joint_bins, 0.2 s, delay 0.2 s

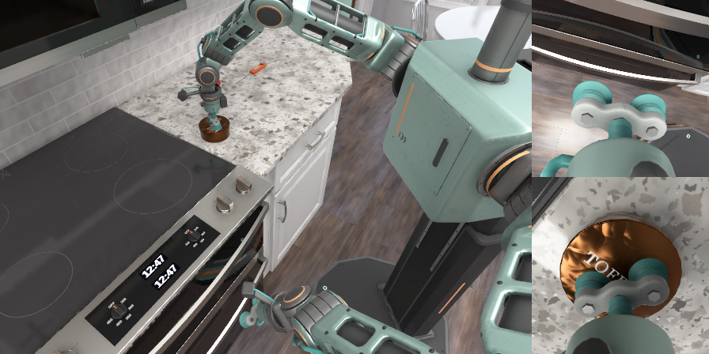R joints 118 6 -36 88 -33 -30 158, 553 -459 955, 0 -1 -100, 30 -96 1, 0. L joints 99 43 45 115 13 20 101, 528 162 887, 44 -44 -78, -70 -71 0, 40. Torso joints 738. Camera 564 487 1628, -14 -70 -70, -98 19 0

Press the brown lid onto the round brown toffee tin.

127 128 128 128 128 128 128 0 128 128 128 128 128 128 128 255 128
